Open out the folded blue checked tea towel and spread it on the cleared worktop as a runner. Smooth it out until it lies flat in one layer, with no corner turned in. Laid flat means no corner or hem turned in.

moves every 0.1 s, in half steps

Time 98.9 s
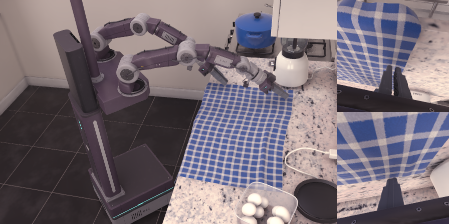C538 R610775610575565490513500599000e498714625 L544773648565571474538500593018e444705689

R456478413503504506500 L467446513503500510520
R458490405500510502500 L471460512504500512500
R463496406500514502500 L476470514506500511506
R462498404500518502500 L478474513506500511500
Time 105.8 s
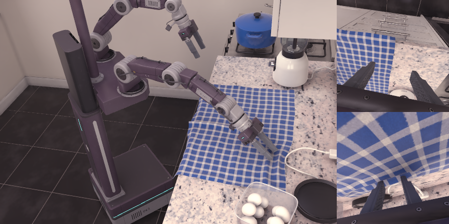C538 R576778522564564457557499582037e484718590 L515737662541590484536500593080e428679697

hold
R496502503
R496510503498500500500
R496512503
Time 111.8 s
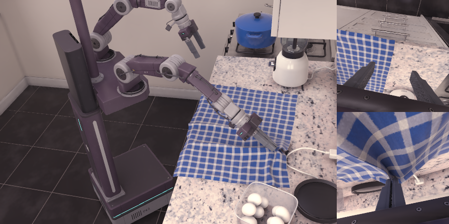C538 R577770522569553452557500582002e482710591 L515737662541590484536500593080e428679697

hold
R502492502502498500500
R506490499502500502500
R511492492500502500500
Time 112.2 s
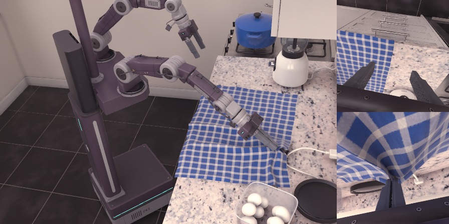C538 R578769521569554452557500582002e483711591 L515737662541590484536500593080e428679697

R517494490497504496500
R519500489495502495500
R513506494495502495500
R504514497
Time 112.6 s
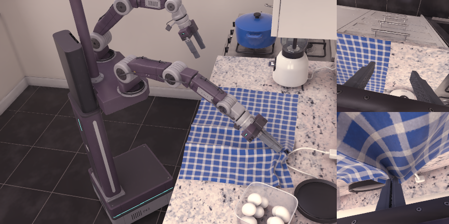C538 R582770519570551450558500581002e485717590 L515737662541590484536500593080e428679697

R496518501502502500500
R490518503503500504500
R487516506503500506500
R489512506503500504500
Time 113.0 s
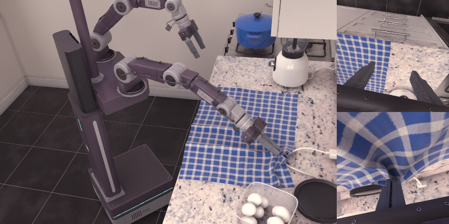C538 R581774519568554451558500581002e485719590 L515737662541590484536500593080e428679697

R492502503502500502500
hold
hold
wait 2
R498498502500500500520
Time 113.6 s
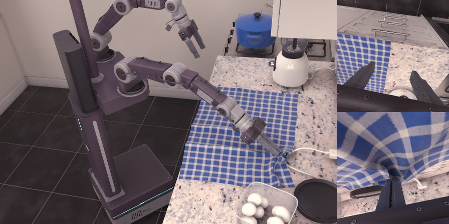C538 R580774519568554451558500581002e485719590 L515737662541590484536500593080e428679697

hold
hold
hold
R492486503
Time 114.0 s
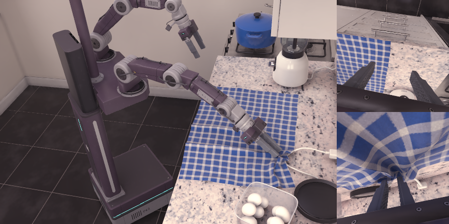C538 R581775519568555451558500581022e485719590 L515737662541590484536500593080e428679697

R484466504503502504500
R469454494505506509490
R448454477508510513500
R434466459510514511478
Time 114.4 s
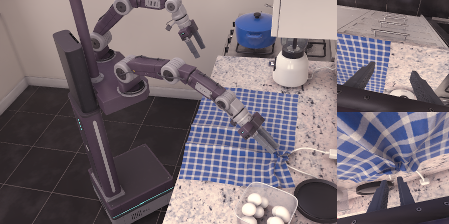C538 R575767518563560451561500579013e483712590 L515737662541590484536500593080e428679697

R423478444507516509500
R437488452505512507500
R466494476503506504500
R489496495
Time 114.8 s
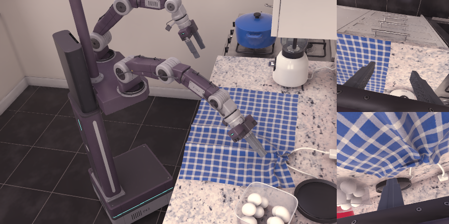C538 R563764508556565448567500574000e479710587 L515737662541590484536500593080e428679697

hold
hold
hold
hold
R498500502
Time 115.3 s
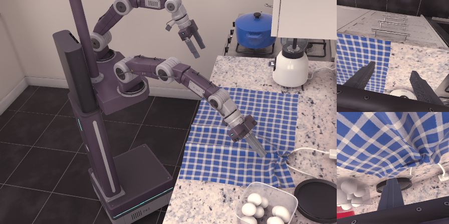C538 R564764508556565448568500574000e479710587 L515737662541590484536500593080e428679697

hold
hold
hold
R489500491500502498500 L528522482497502494481
R481502480498504498500 L557546460494504489462
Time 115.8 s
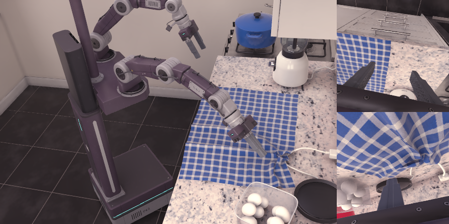C538 R563765508556564448568500573000e479710586 L517738661542589483537500593080e429681696

R480506473498506498500 L570560450494504485500
R480508473497506496500 L570562450493504481460
R478508473497506496500 L566564452491504479481
R476508475497504496500 L564564453489504477478
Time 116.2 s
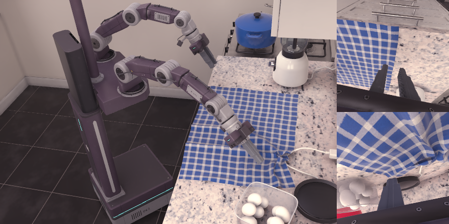C538 R559767502555563445571500570000e477711584 L532752651551583478539500592025e438693691

R476512475497504496500 L562564455488504475500
R476518475498504498500 L560568455488504473488
R479524477496506499500 L557574460488502473500
R481532480495506497500 L550578465489500477500
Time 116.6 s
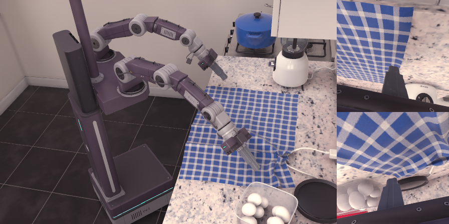C538 R555771496554561442573500568000e476714582 L545767642564571471541500591000e444707687

R484540486497508496500 L533572475492500483500
R489542491498508498500 L518558483494500489500
R494524497 L507534491497500492500
R496506501
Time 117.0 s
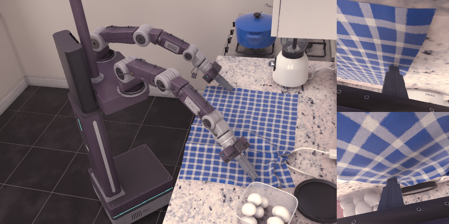C538 R554779494552559438576500565000e476719581 L550779637569565469541500591000e447718685

hold
hold
hold
R496500503 L498500502
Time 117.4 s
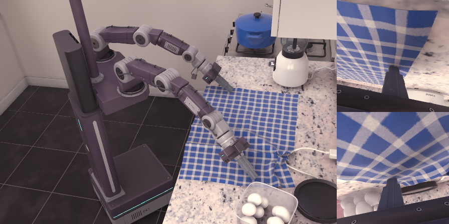C538 R553779493552559438576500565000e476719581 L550779637570564468541500591000e447718685

R497504505 L498502502
R497506505502500500500 L496504503
R496504503 L496504503
R494502499 L497506505
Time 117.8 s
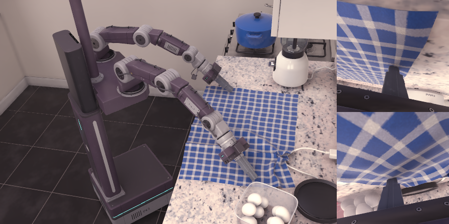C538 R553780493553559439576500565000e476720581 L550779637570564468541500591000e447719685

R489502495 L499506508
R484502488 L500504512
R479502481 L502504514
R477502479 L502504514
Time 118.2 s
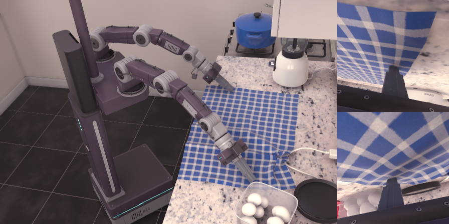C538 R551780491553559439576499565000e475721579 L551779639570564468541500591000e447719686

R475500479 L502504514
R479500483 L500504514
R484500486 L500504514
R489500493
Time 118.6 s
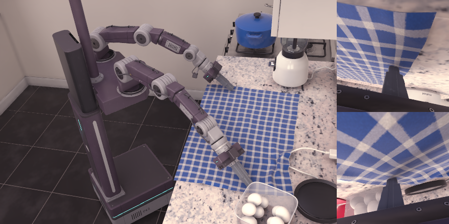C538 R547780487553559439576499565000e473723577 L552779641570564468541500591000e447718687

hold
hold
R496500503
hold
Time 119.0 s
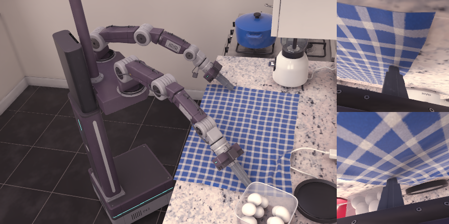C538 R546780486553559439576500565000e472723577 L552779641570564468541500591000e448718687

hold
hold
R496500503498502500500
R492500503
R489500506
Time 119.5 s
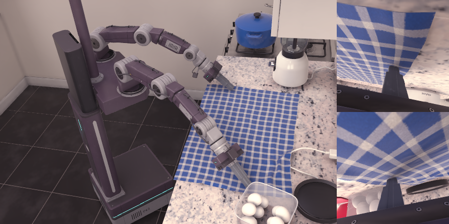C538 R546780486552558438577500564000e472722577 L552779641570564468541500591000e448718687

R484500504
R484500504
R486500504
R488500504
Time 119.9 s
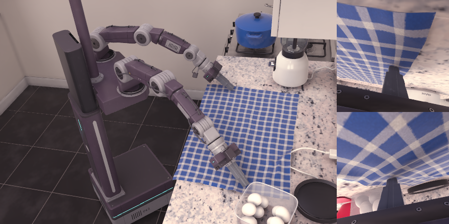C538 R544780486552558438577500564000e471718577 L552779641570564468541500591000e448718687

hold
R494500503
hold
hold
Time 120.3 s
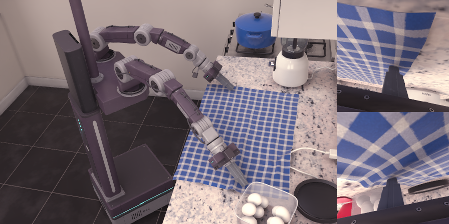C538 R543780487552558438577500564000e471717577 L552779641570564468541500591000e448718687

hold
R487472510509500507500
R470448516518502516500
R439450527523508519500
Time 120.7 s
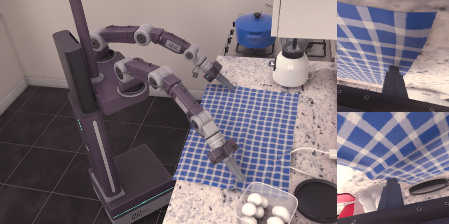C538 R539774488547567442577500563000e470713578 L552779641570564468541500591000e447718687

R414474536525510519500
R401490542522510515500
R397494545518510514500
R397496545518510514500
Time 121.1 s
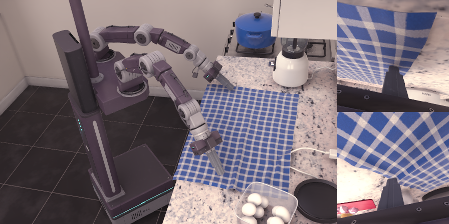C538 R519772497536579450582500558000e463697581 L552779641570564468541500591000e448718687

R399500544518510514500
R401508542518510512500
R407516539516510512500
R428534532514506510500
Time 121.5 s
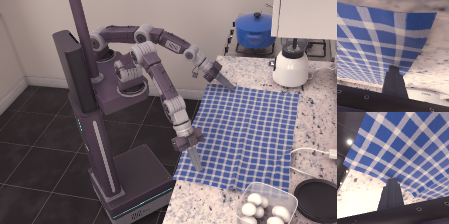C538 R500774505526586457585500552000e455687584 L552779641570564468541500591000e448718687

R453544523511504507500
R475532512
R491512505
hold
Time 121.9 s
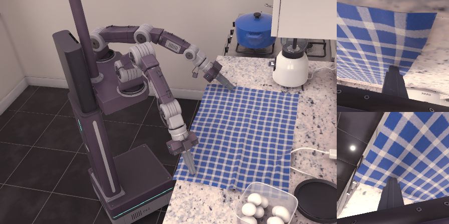C538 R495780507524588460586500551000e454687583 L552779641570564468541500591000e448718687

hold
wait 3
R502498502
hold
hold
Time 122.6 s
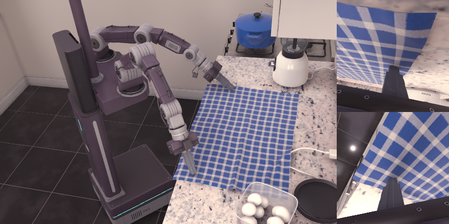C538 R496780507524588460586500551000e454687583 L552779641570564468541500591000e448718687

hold
R500500502
R500504502
R500504500498500500500
R500504502
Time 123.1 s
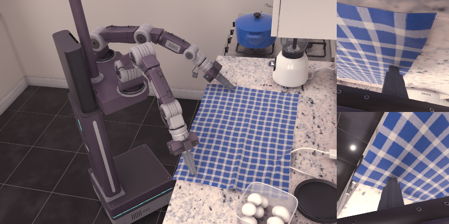C538 R496781506524588459586500551000e454687583 L552779641570564468541500591000e448718687

R498504500
R492502501
R488502500
R488502498
